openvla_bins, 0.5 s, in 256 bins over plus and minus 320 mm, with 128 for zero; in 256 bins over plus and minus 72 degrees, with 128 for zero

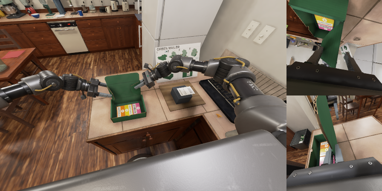R -47 -60 640, -83 46 31, -21 -77 60, 8. L -216 -29 616, 83 19 53, -20 -77 60, 70. Head -12 52. Camera 644, 0 -61 -79

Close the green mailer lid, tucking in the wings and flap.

128 128 128 128 128 128 17 133 126 129 129 128 127 18 128 128
